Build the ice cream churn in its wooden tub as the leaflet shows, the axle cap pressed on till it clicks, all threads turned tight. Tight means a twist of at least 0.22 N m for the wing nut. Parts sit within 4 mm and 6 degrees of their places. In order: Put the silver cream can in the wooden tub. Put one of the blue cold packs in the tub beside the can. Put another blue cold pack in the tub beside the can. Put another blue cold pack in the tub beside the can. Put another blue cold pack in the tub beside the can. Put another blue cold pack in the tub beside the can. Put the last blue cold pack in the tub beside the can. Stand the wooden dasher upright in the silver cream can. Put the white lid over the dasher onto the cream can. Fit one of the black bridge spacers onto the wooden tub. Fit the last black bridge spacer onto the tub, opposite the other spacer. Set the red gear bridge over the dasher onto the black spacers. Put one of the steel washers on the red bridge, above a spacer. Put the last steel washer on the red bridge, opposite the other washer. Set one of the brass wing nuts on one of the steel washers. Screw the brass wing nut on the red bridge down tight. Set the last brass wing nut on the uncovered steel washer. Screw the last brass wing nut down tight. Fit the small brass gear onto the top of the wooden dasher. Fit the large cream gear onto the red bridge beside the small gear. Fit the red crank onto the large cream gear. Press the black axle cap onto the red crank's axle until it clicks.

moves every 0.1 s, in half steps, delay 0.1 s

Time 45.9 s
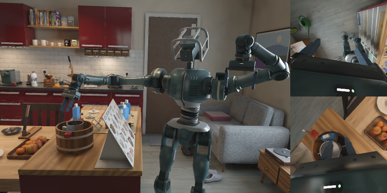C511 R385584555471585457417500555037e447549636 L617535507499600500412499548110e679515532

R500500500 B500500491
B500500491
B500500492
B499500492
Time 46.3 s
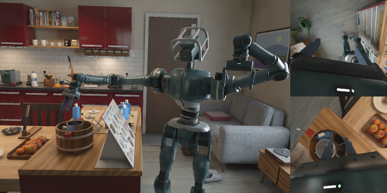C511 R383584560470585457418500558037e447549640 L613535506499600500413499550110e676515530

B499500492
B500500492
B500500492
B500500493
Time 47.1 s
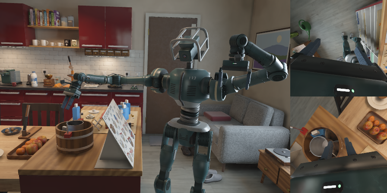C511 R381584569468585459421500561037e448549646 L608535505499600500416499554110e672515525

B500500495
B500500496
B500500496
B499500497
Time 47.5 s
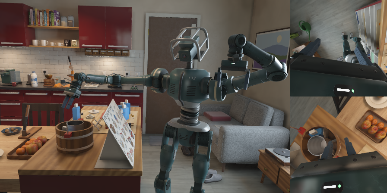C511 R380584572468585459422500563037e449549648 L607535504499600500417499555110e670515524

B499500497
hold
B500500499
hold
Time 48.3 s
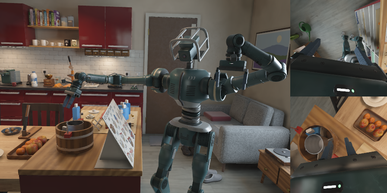C511 R379584578466585460424500565037e450549651 L604535504499600500418499557110e669515523

B499499452
B498499441
B498500433
B498500429
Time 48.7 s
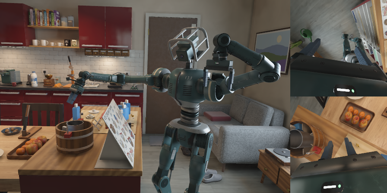C511 R375584611461585466435500576037e455549669 L585535502499600500428499569110e654515512

B498499427
B498499427
B498499429
B498499435
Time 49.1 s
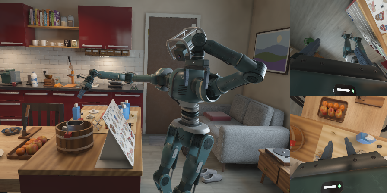C511 R380584663453585477455500590037e474549703 L557535506499600500447499585110e623515497

B498499442
B498500453
B499500465
B499500478
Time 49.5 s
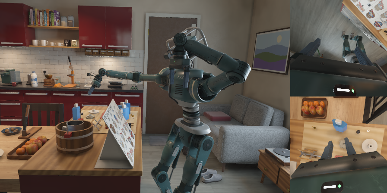C511 R388584690451585483468500595037e486549716 L542535511499600500460500591110e608515493

B500499490
B500496498
B501492501
B500490501
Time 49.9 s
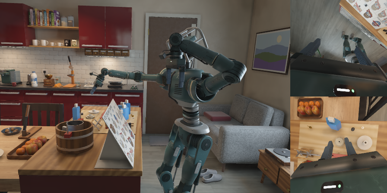C511 R390584696450585485471500596037e490549720 L539535513499600500462499593110e602515493

hold
hold
hold
hold
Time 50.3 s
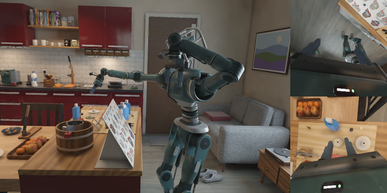C511 R389584699450585485471500596037e488549723 L538535515499600500462499593110e602515495

hold
hold
hold
hold
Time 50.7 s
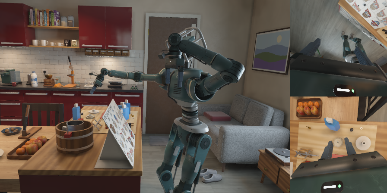C511 R389584698450585485471500596037e488549722 L538535515499600500462499593110e602515495

R521502484504494498497
R544504466508486494500
R566506452511480490500
R581508438512476488500
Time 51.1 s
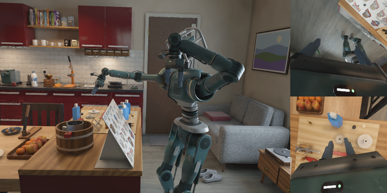C511 R395585694454587485464497593034e490549724 L538535515499600500462499593110e602515495

R589508432514472487500
R591508431514470487500
R591508431511470486500
R593508430511470486500
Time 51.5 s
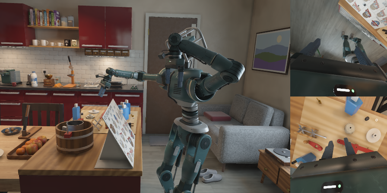C511 R414586679465592486445492583034e494549729 L538535515499600500462499593110e602515495

R593508430511470486500
R591508431508470485500
R592508428508470485500
R590508429507470486500e484500485
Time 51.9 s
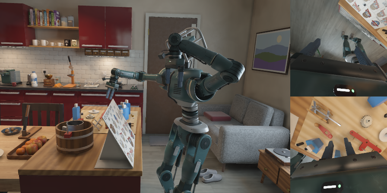C511 R437588662478597487426492566034e493549728 L538535515499600500462499593110e602515495

R590514429507468486500e479498479
R590520433505470487500
R575530443503474488500
R559538457502480490500
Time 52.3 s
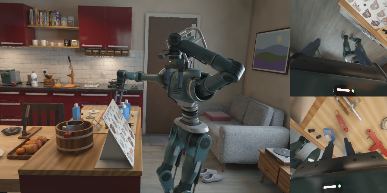C511 R454591649489599487414497550034e490549724 L538535515499600500462499593110e602515495

R536536472501488493500
R516526488
R505514496499498498500
R500506500
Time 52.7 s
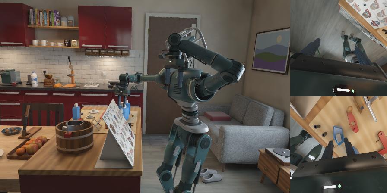C511 R460598644494599488410500543034e488552721 L538535515499600500462499593110e602515495

hold
hold
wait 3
R498514496
R495530494
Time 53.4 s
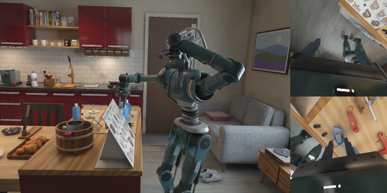C511 R460599644494599487410500543034e488553721 L538535515499600500462499593110e602515495

R495538494
R499536498
R500530500501498502500
R500524500
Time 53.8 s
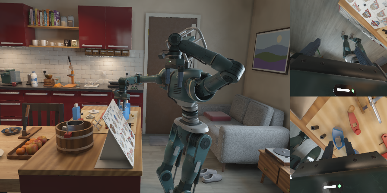C511 R459606643494599487410500543034e487555720 L538535515499600500462499593110e602515495

R500512500
hold
hold
R500500500500500500466
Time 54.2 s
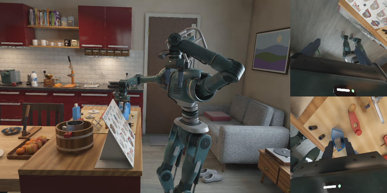C511 R459609643494599488409500542034e488556720 L538535515499600500462499593110e602515495

hold
hold
hold
hold
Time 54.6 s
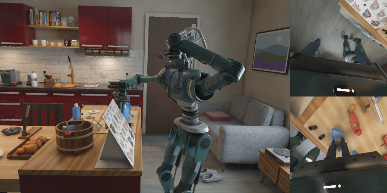C511 R459609643494599488409500542016e488556720 L538535515499600500462499593110e602515495

hold
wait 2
R500476500
R500448500
R499416498
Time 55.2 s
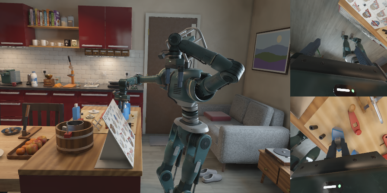C511 R459604643494599488409500542015e487554720 L538535515499600500462499593110e602515495

R502398499
R502388499
R499388498e487460486
R499388498e488458484 Le503498501
